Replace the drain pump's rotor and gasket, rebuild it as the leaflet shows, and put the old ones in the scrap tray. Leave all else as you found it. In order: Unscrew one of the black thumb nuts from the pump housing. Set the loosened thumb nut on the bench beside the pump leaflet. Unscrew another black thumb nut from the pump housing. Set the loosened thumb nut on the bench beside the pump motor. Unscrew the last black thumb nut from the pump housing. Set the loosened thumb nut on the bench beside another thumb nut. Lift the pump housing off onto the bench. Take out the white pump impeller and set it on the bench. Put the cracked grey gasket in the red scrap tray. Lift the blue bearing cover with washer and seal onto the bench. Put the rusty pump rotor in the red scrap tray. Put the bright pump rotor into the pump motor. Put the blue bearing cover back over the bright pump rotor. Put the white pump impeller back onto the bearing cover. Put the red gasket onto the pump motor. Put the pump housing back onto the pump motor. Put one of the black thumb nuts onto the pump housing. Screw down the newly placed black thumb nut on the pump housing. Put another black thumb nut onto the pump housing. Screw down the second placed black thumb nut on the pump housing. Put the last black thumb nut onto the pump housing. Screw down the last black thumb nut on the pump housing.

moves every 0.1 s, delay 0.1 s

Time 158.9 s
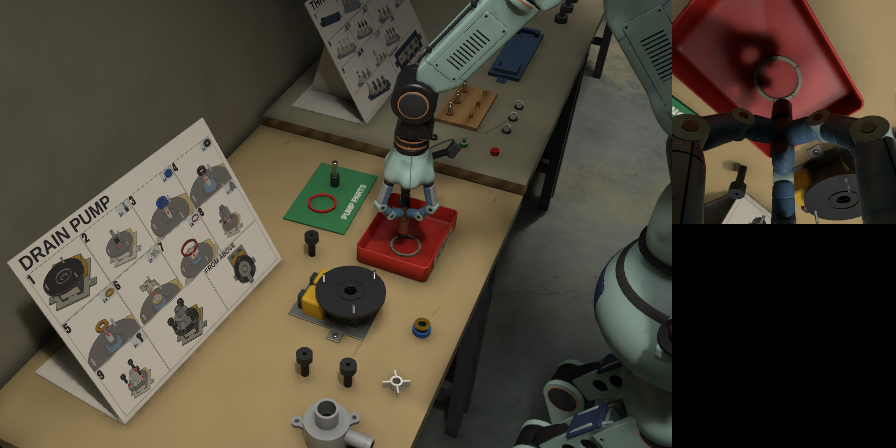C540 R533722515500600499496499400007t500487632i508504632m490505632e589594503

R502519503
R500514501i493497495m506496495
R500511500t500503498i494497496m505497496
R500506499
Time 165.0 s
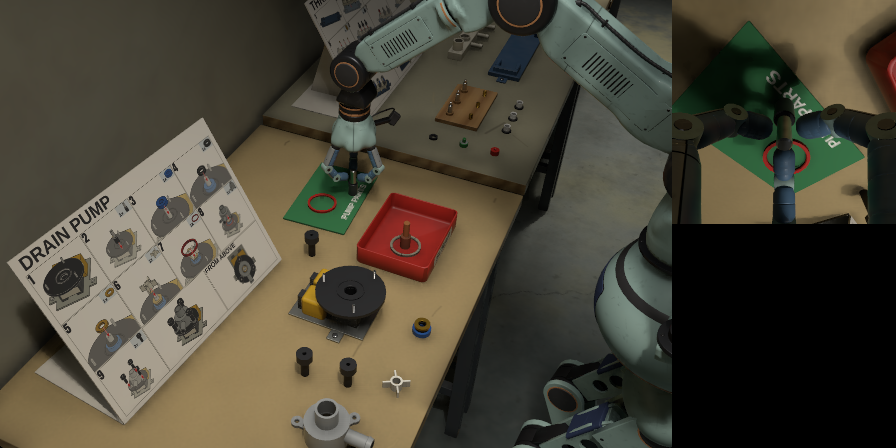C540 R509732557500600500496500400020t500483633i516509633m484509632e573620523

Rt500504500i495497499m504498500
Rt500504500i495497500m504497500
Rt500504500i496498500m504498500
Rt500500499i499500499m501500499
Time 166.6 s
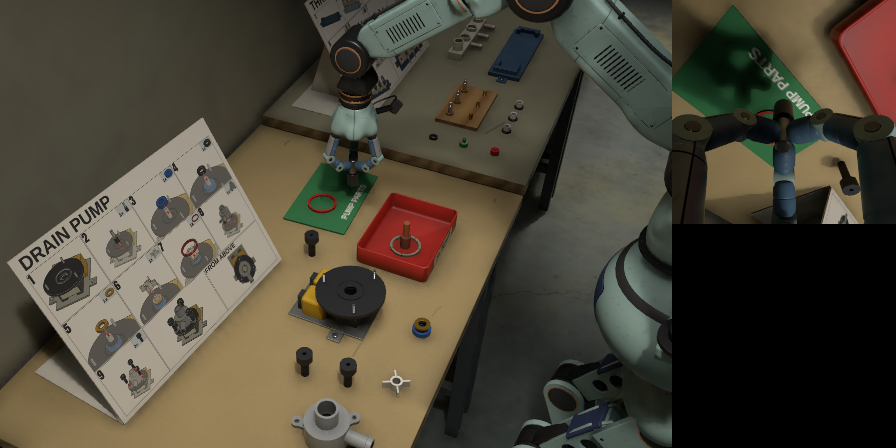C540 R509720548499600500496500400008t500488632i510505632m490506632e576612518

R499485452
R499489447
R499492445t500504498i494497496
R499494444t500505497i493496495m506496496
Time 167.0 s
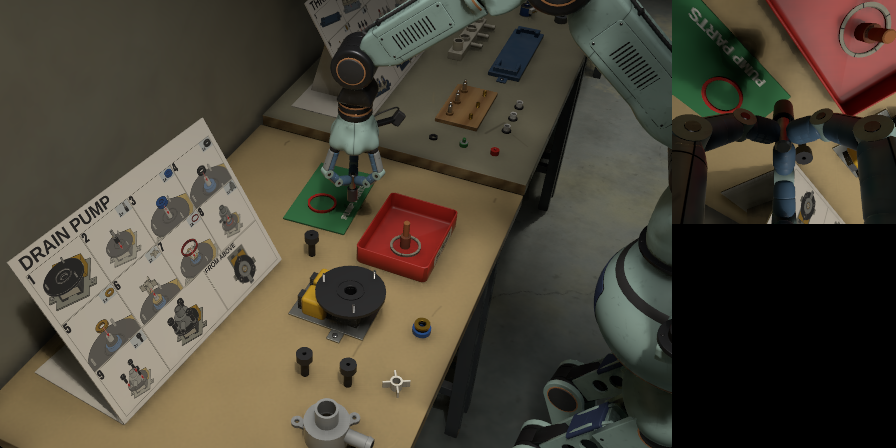C540 R509714527500600501496500400008t500488632i510505632m490506632e579605509

R499495443i492495494m507495495
R499497444t500506497
R498498443
R498500443
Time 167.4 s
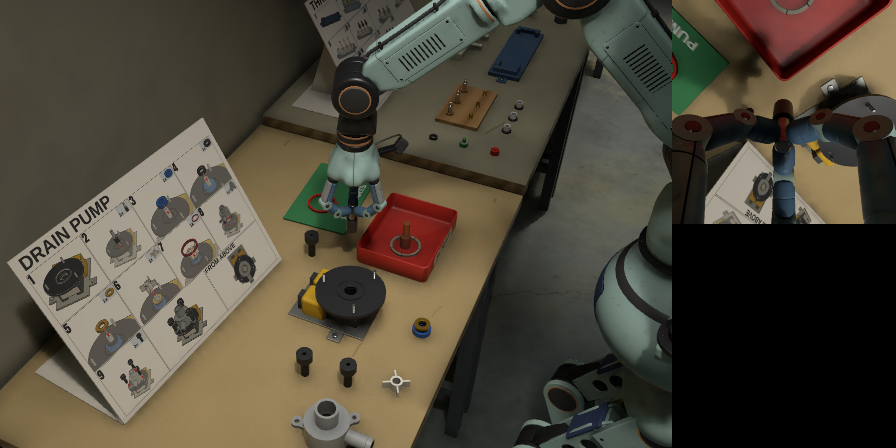C540 R508713502500600501496501400007t500488632i509505632m490506632e580601498

R499502445
R499505453
R499508461
R500510475
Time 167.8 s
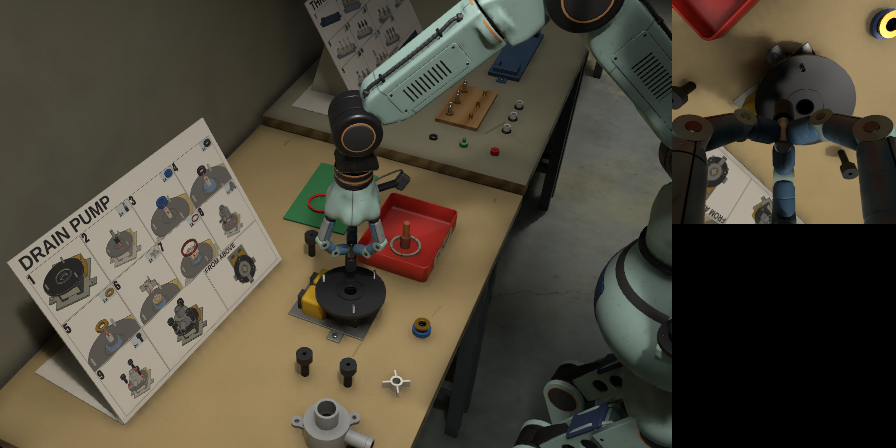C540 R508714480500600501496501400007t500488632i509505632m490506632e579601488

R500511488
R500507496
R500502499
hold
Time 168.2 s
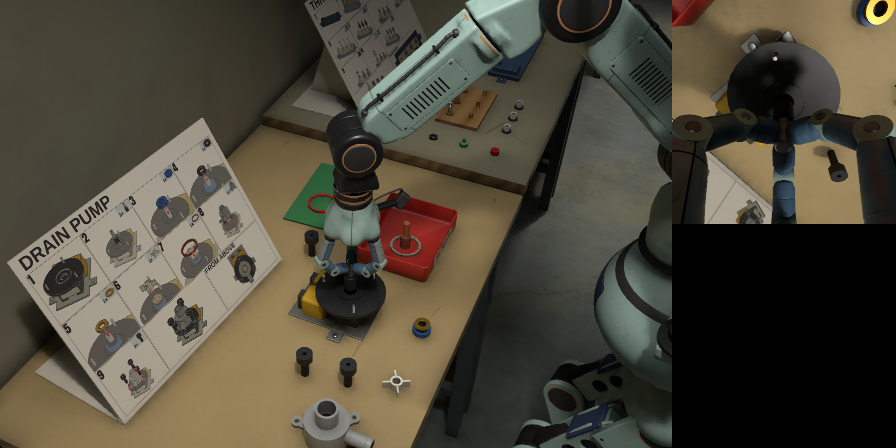C540 R507718475500600500496500400007t500488632i509505632m490506632e577603485

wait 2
R500501501
R501503501
R501504500
R500505500
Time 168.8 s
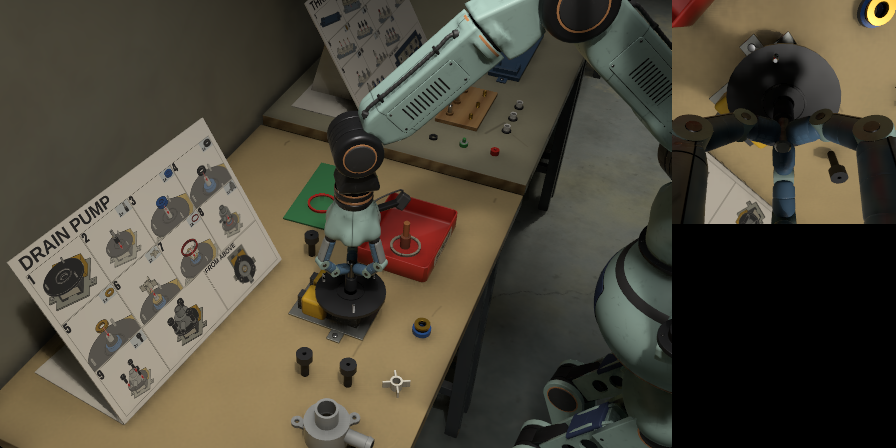C540 R508719475500600500496500400007t500488632i509505632m490506632e577603485

R500505500
R500505500
R500505500
R500506500
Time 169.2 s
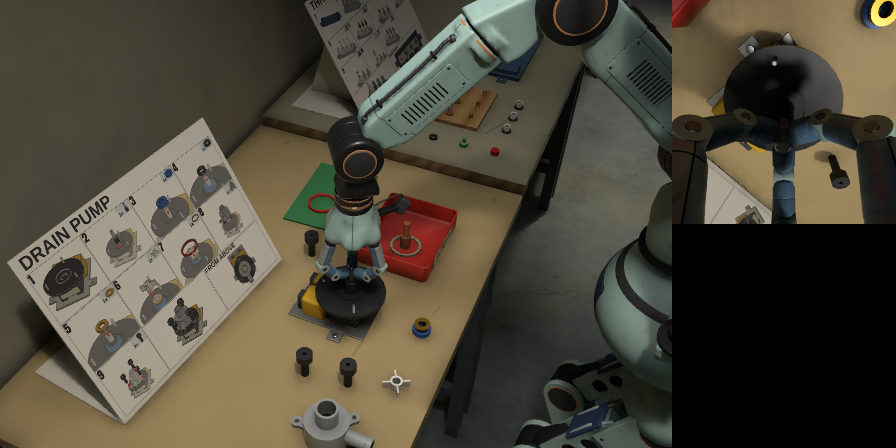C540 R508721475500600500496500400007t500488632i509505632m490506632e576604485

R500505500
R500505500
R500505500
R500505500
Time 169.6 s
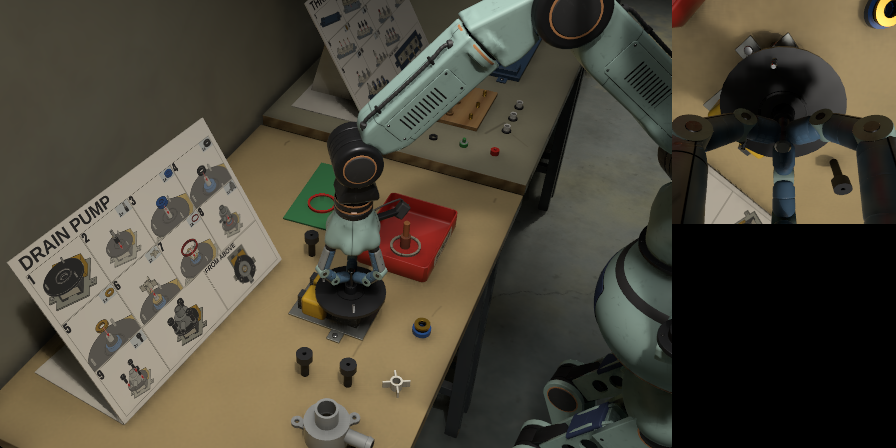C540 R508723475500600500496500400007t500488632i509505632m490506632e575605485

R500505500
R500506500
R500506500
R500505500
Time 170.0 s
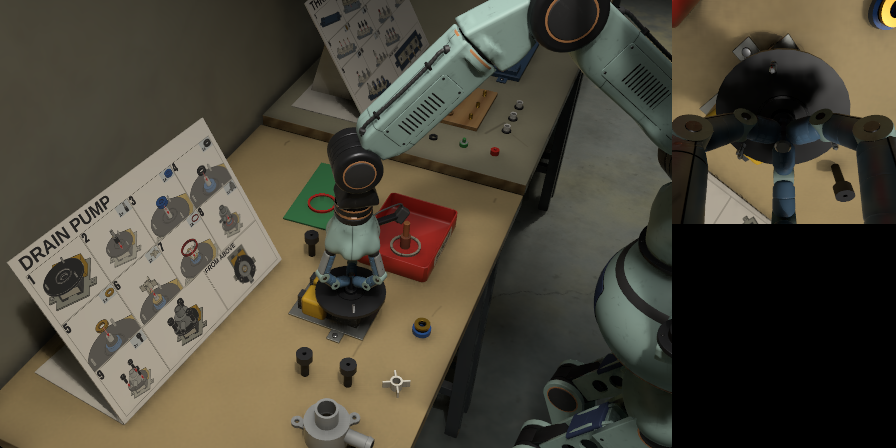C540 R508726475500600500496500400007t500488632i509505632m490506632e574606485

R500503500
R500503500
hold
R500502500
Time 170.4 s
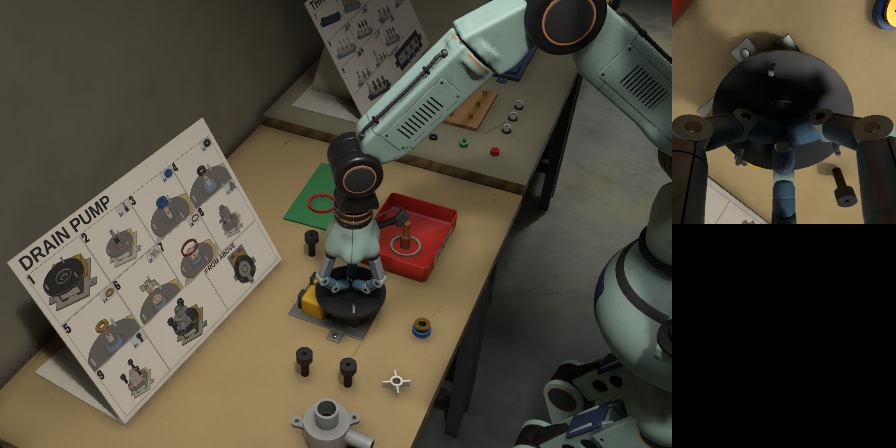C540 R508727475500600500496500400007t500488632i509505632m490506632e573607485

R500503500
R500503500
R500500500
hold
hold
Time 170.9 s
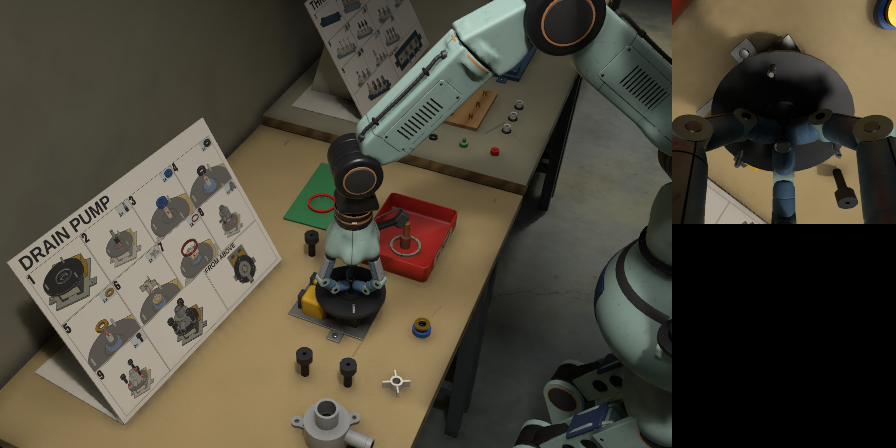C540 R508728475500600500496500400007t500488632i509505632m490506632e573607485

hold
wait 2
R500500500500502500500t500505497i494496496m506496497
R500500500500503500500t500502499i498498499m502499499
R500500500500503500500t500499500i501500500m499500500
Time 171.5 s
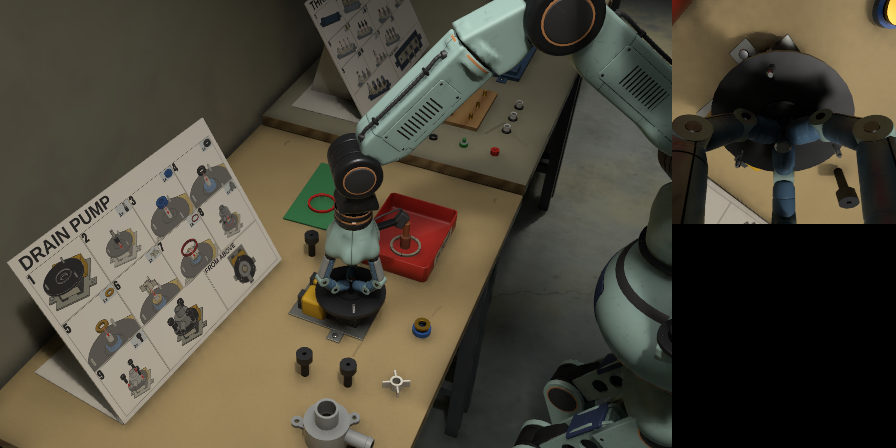C540 R508728475500600500494500400007t500488632i509505632m490506632e573607485

R500500500500503500500t500497500i502502500m497501500
R500501500500504500500t500495500i504503500m496502500
R500499500500504500500t500484501i515509500m486508500
R500492501t500483500i516509500m485509500
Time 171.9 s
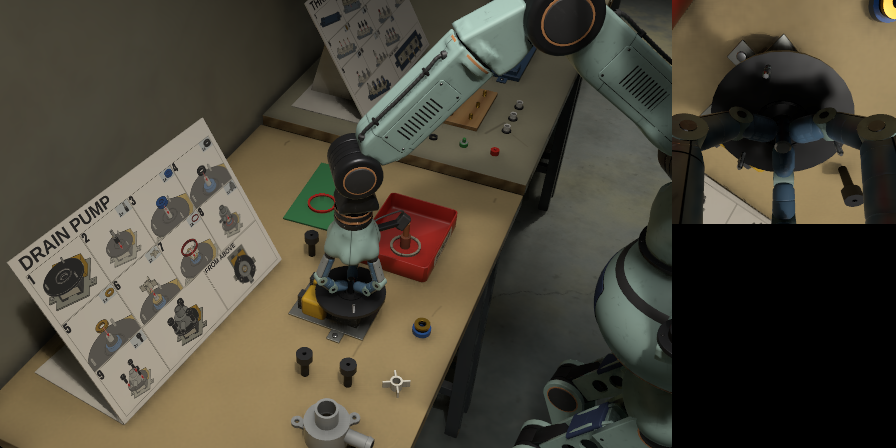C540 R508728475500600500489500401015t500484632i513507632m486508632e573607485

R500484500t500488500i512507500m489507500
R502480499t500495500
R505480498500499500500t500499500
R515484495
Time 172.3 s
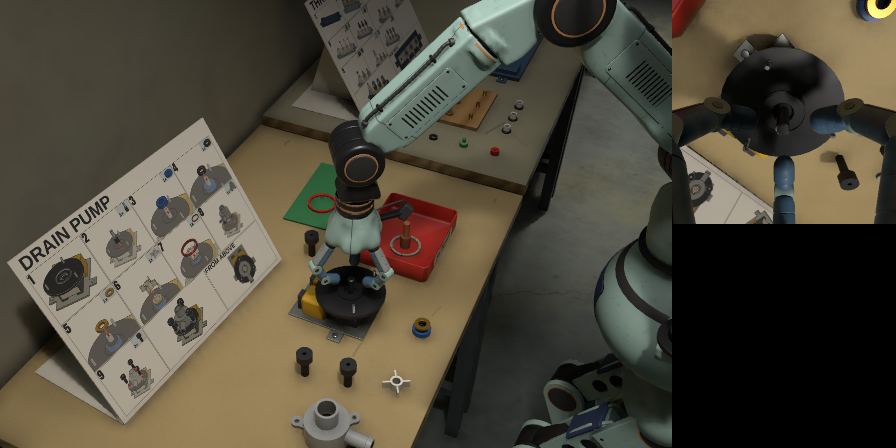C540 R508721475500600500488500401046t500469633i526515632m474515632e575604485

R525491491500498500500
R537497486500498500500
R545503484500498499500
R543510484500497499500
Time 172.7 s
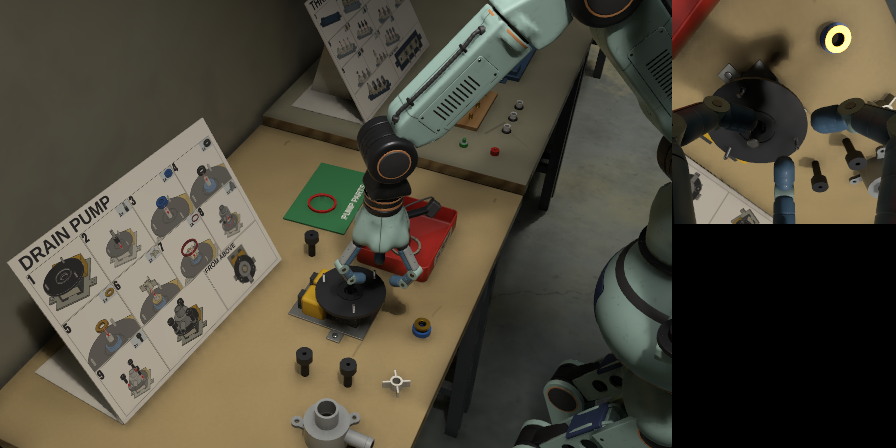C540 R521718470499600500490500400046t500469633i527515632m473516632e583597484

R537516486
R528523489500498500500
R520527493500498500500
R511525496500498499500
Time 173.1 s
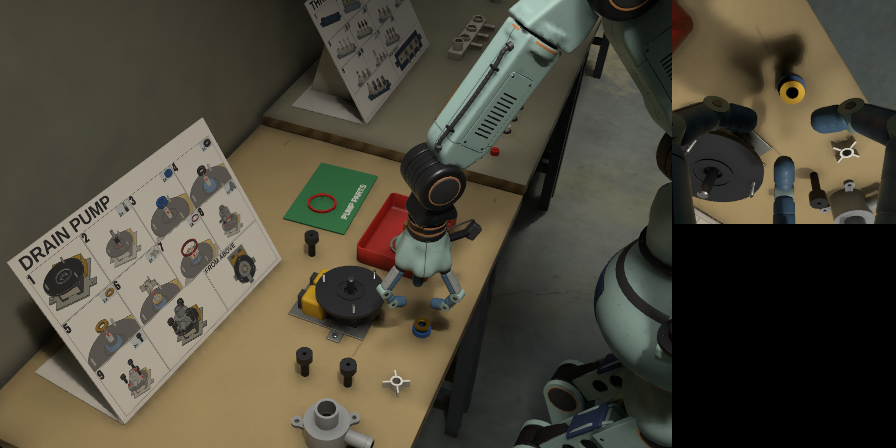C540 R536726465499600500494500400046t500469633i527516632m473516632e587594482

R505520498
R502511500
hold
R500500500
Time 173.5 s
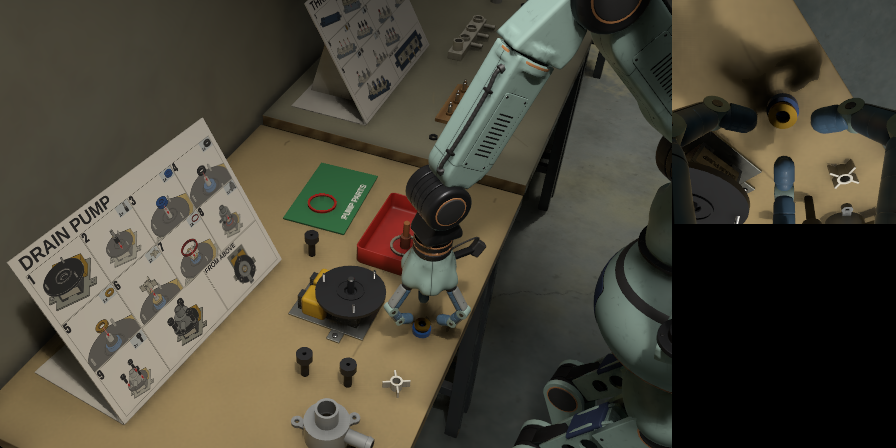C540 R538733464500600501495501400046t500469633i527516632m473516632e583597480

hold
hold
hold
R499506501
R499513501
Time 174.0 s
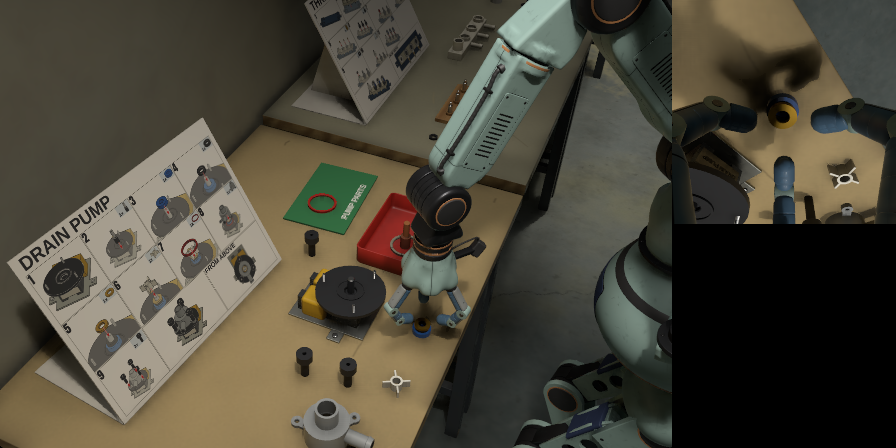C540 R538733464500600500495500400046t500469633i527516632m473516632e583597480

R499516500
R500516500
R500513500
R500510500
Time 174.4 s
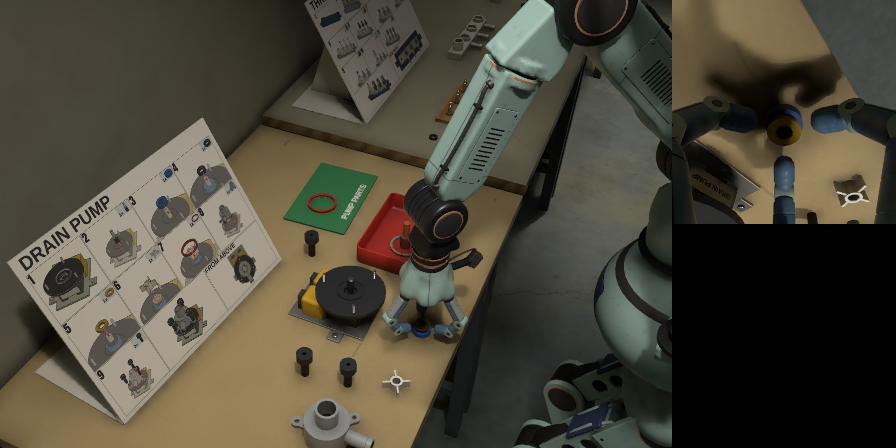C540 R538740464500600501495501400046t500469633i527516632m473516632e578602479

R500505500
R500502500
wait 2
Rt500504500i496498500m504498500
hold
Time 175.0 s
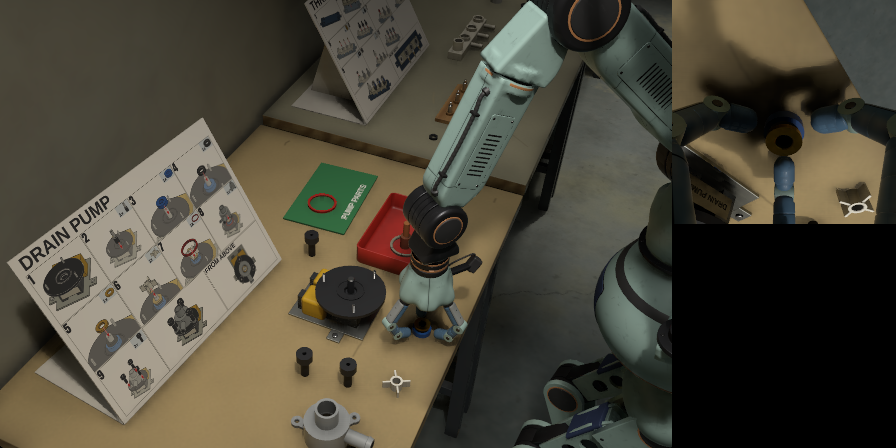C540 R538742464500600500495500400046t500469633i527516632m473516632e577603479

Rt500504500i496498500m504498500
Rt500505500i496497500m504498500
Ri496497500m504498500
Rt500504500i496498500m504497500
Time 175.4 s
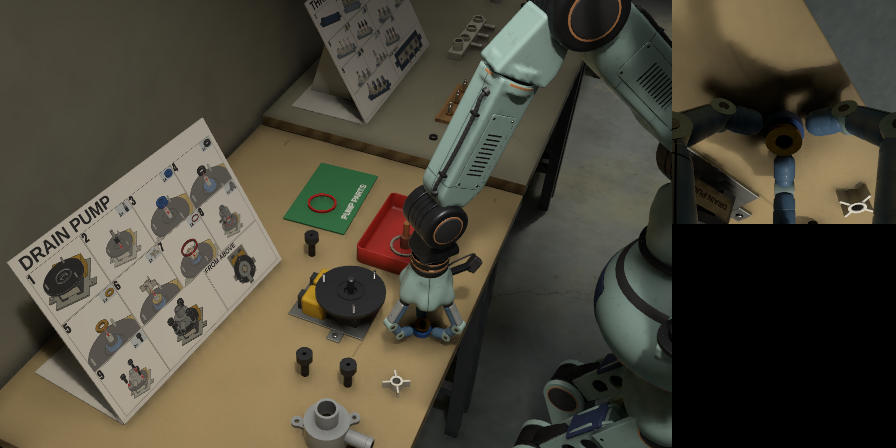C540 R538742464500600500495500400036t500474633i522513632m478513632e577603479

Rt500503500i496498500m504497500
Rt500503500i496498500m504497500
Rt500503500i496498500m504498500
Rt500499500i499500500m501500500
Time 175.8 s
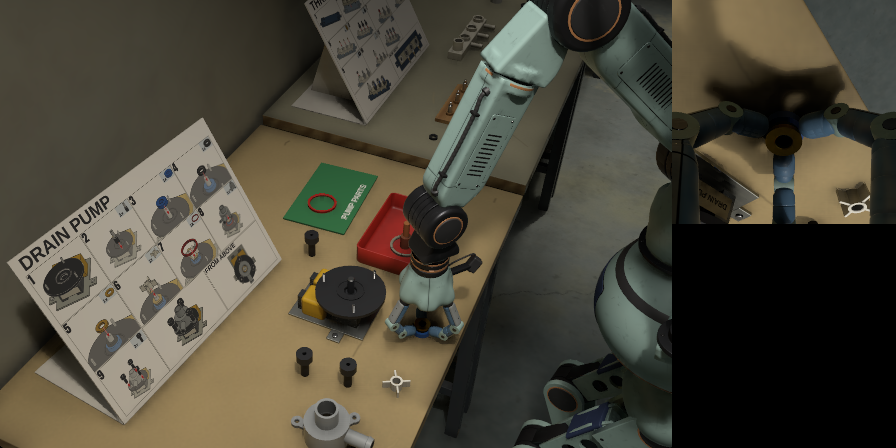C540 R538742464500600500495500400026t500478633i518511633m482510633e577603479

Rt500502498i495497497m504498497
hold
Rt500504498i495497497m505497497
hold
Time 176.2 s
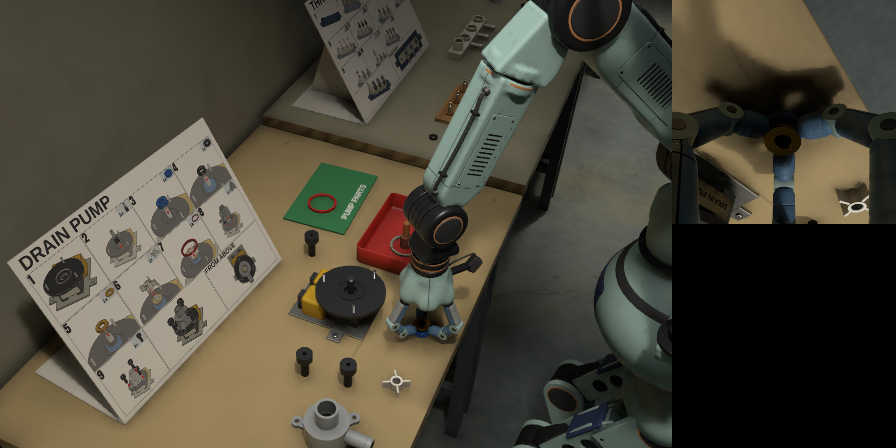C540 R538742464500600500495500400025t500478632i517510632m483510632e577603479

Ri494496497m506496497
Rt500505498i493496497m507496497
hold
Rt500506496i492495495m508495495
hold
R500500500t500507496i490494494m510494494
R500494500
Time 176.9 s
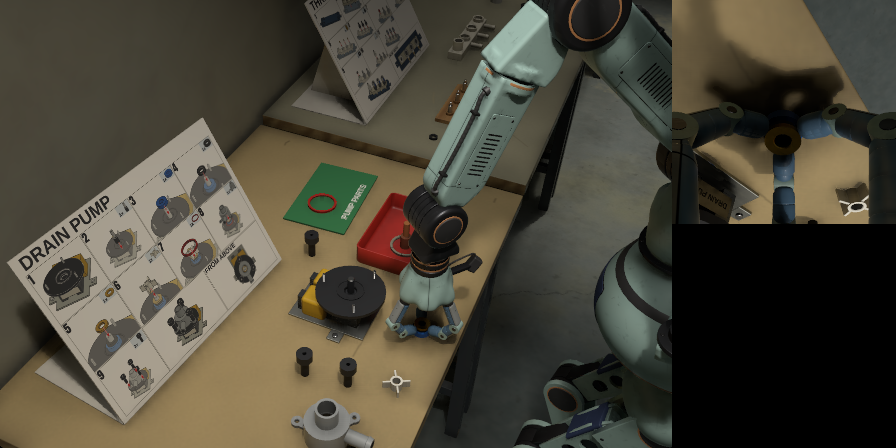C540 R538742464500600500495500400025t500478632i517510632m483510632e577603479

R500486500t500509495i489494493m511494493
R498477501
R497471502
R493468502
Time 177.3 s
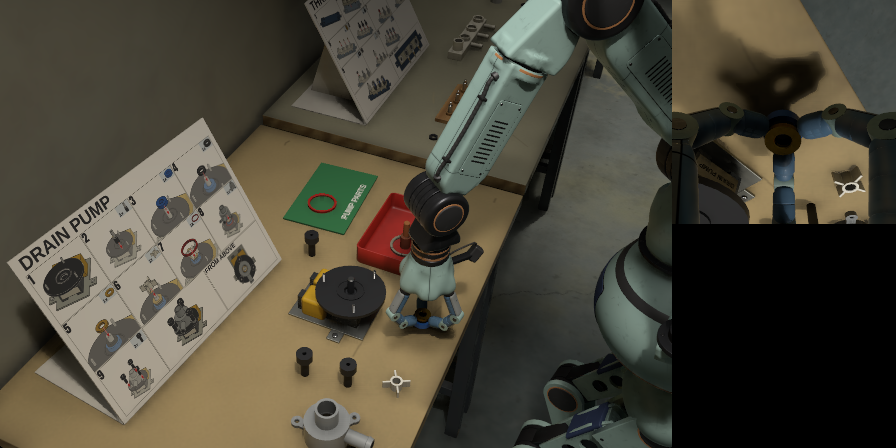C540 R537734464500600500495500400025t500479633i517510633m483510632e581599480

R490468503
R486472505
R483476506
R479480507
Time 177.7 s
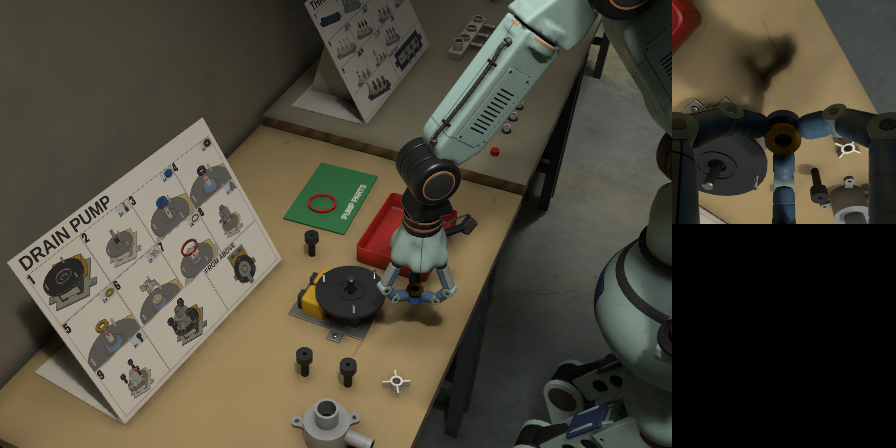C540 R532721466500600500495500400025t500479633i517510633m483510632e587594482

R476484509
R472488510
R470492510
R469496511
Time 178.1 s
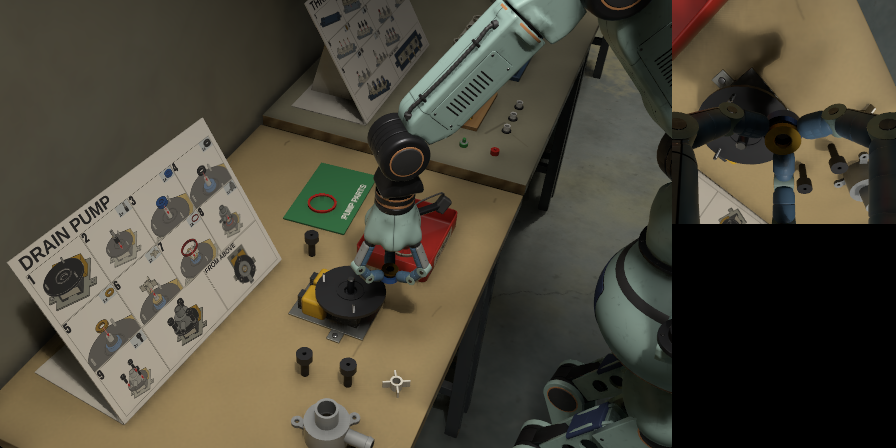C540 R521715470500600500495500400025t500479633i517510633m483510632e586595484

R469501511
R475505509
R482508507
R490510503
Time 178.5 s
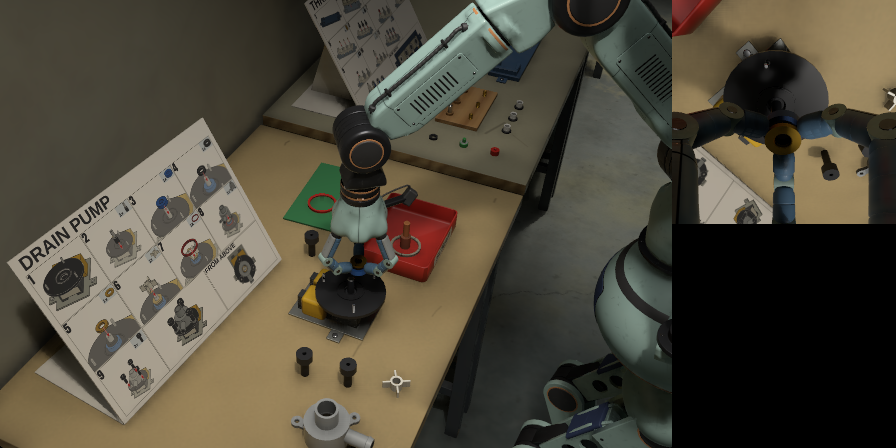C540 R509716474501600500495500400025t500479633i517510633m483510632e579601485

R496511501
hold
R500502500
hold
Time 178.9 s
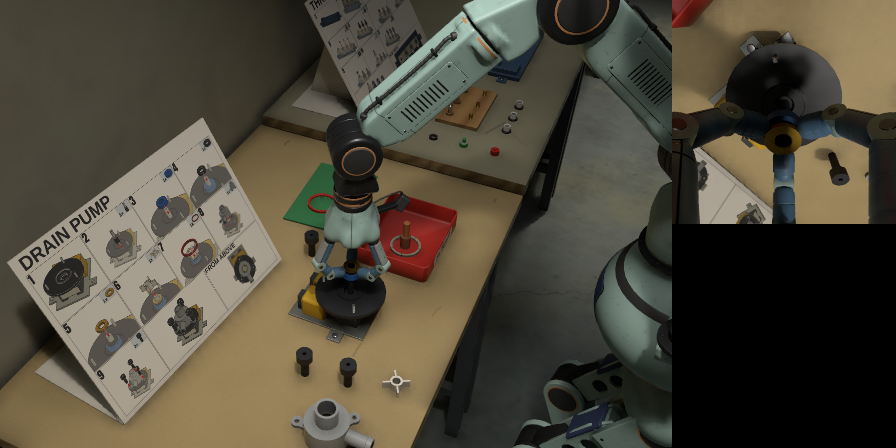C540 R508719475500600500495500400025t500479633i517510633m483510632e576604485

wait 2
R500501500
R500503500
R500504500
R501505500
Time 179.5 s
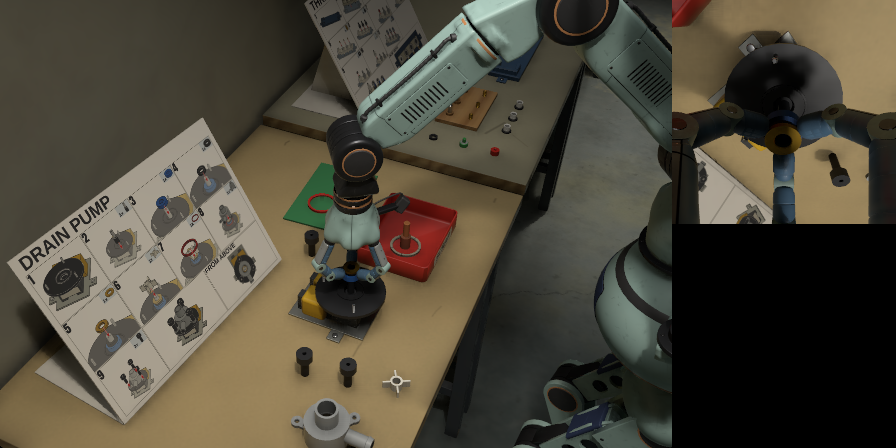C540 R508720475500600500495500400025t500479633i517510633m483510632e576604485

R501505500
R500505500
R499505500
R499505500
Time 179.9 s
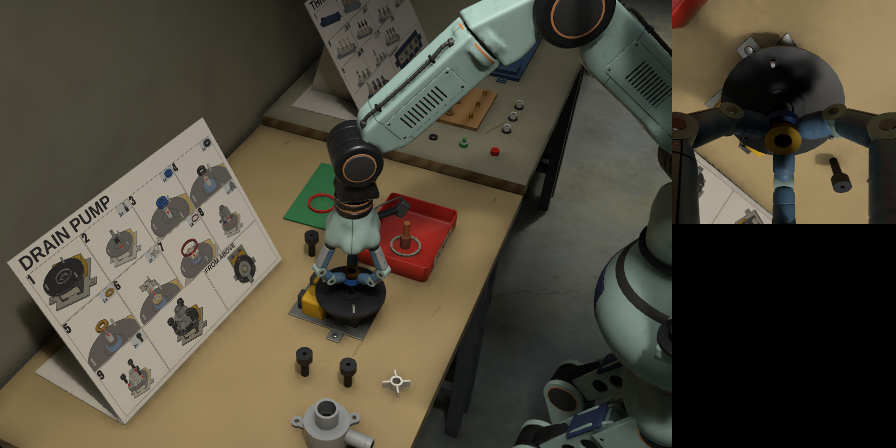C540 R508722475500600500495500400025t500479633i517510633m483510632e575605485

R500505500
R500505500
R500505500
R500505500
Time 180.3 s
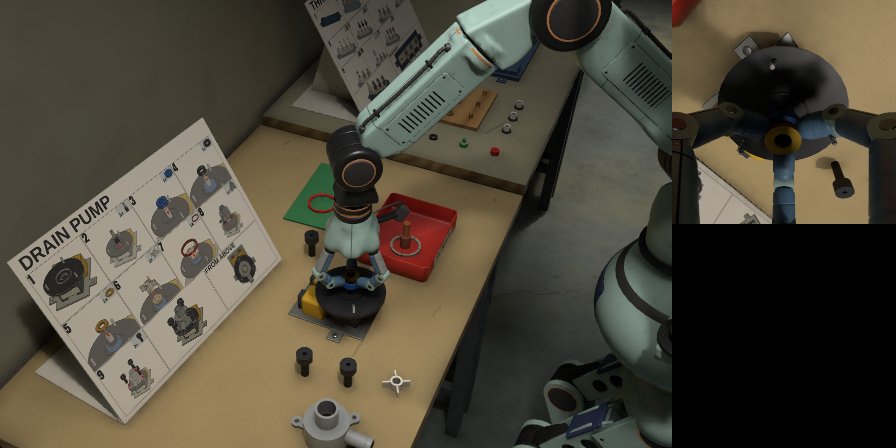C540 R508724475500600500495500400025t500479633i517510633m483510632e574606485

R500505500
R500504500
R500504500
R500505500
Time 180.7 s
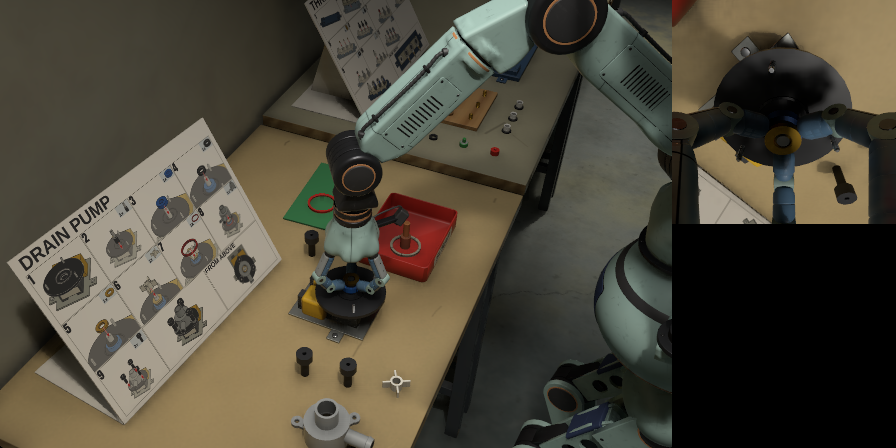C540 R508726475500600500495500400025t500479633i517510633m483510632e573607485

R500504500
R500503500
R500502500
R500502500
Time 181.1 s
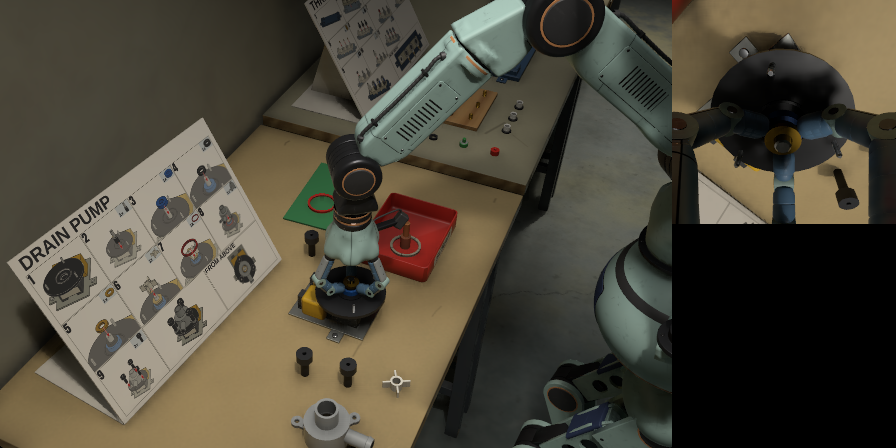C540 R508728475500600500495500400025t500479633i517510633m483510632e572608485

R500503500
R500503500
R500500500
hold
hold
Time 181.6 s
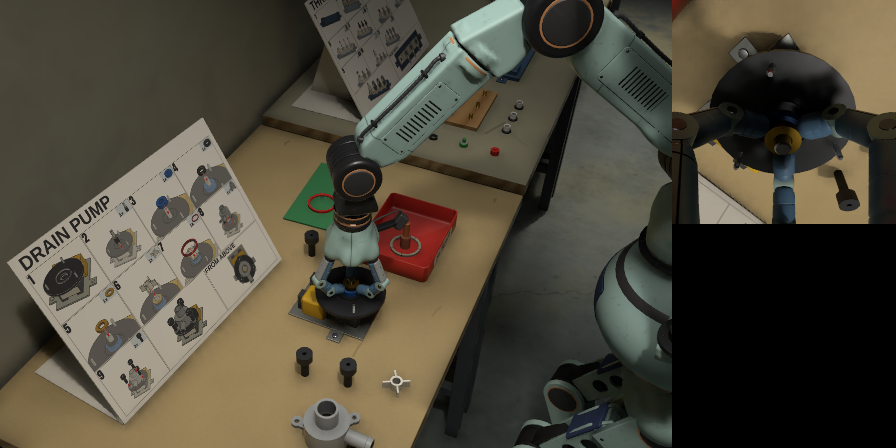C540 R508728475500600500495500400025t500479633i517510633m483510632e572608485

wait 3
Rt500506497i492495495m509495495
Rt500502499i497498498m503498498
Rt500499500i501501500m499501500
Rt500497500i503502500m497502500
Rt500495500i505503500m495503500
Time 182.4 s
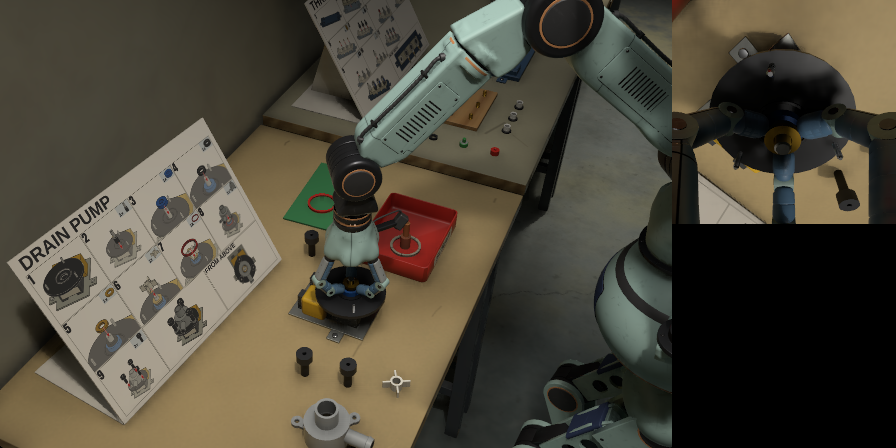C540 R508728475500600500495500400025t500478633i517510633m483510632e572608485

hold
Rt500498500
hold
R500499500
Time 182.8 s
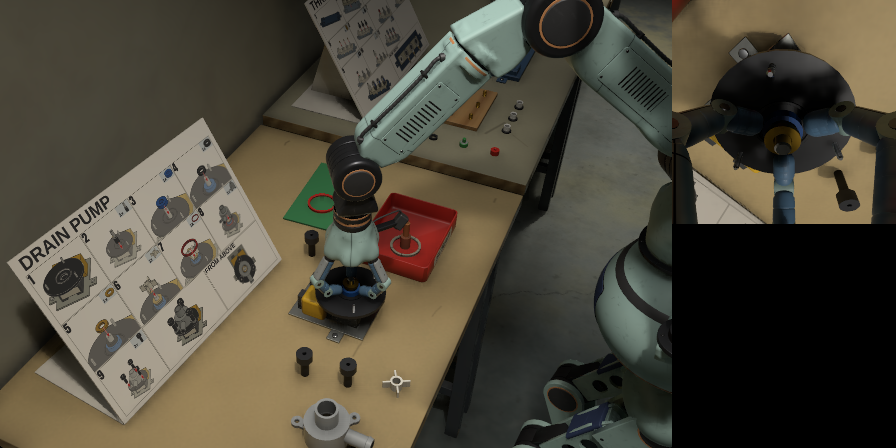C540 R508728475500600500495500400036t500474633i522513633m478513632e572608485

R500493500
R500487500
R501479500
R500474500
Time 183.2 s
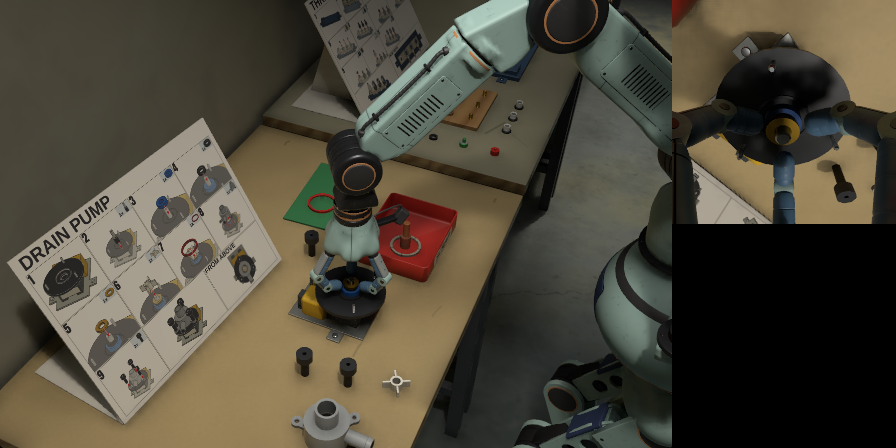C540 R508725475500600500495500400036t500474633i522513633m478513633e573607485

R500472500
R500473500
R500478500
R500484500
